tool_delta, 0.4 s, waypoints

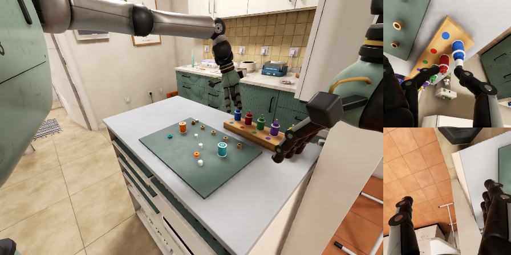R 183 177 160, 0 100 0, -44 0 90, 126, tips 0 -75 145, 23 74 147, 0 74 147, -23 74 147. L 192 290 722, 32 94 -14, 32 3 95, 25, tips 0 22 145, 23 -101 130, 0 -21 147, -23 -102 129. Base. Camera 422, -3 49 87, 100 5 0

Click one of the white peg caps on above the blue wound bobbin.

R500500500 L499501497500500500501t500501501i500499499m500500500r500500500 B500500500
